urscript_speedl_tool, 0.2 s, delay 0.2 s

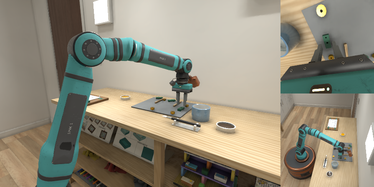R 245 288 930, 0 100 0, -76 0 66, 32. Base. Camera 1180, 0 23 97, 100 2 0

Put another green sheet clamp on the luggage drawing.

speedl(in_tool([-0.003, -0.001, 0.045, 0.00, 0.00, 0.00]), a=5)
rq_move(180)
set_base([0.000, 0.000, 0.00])
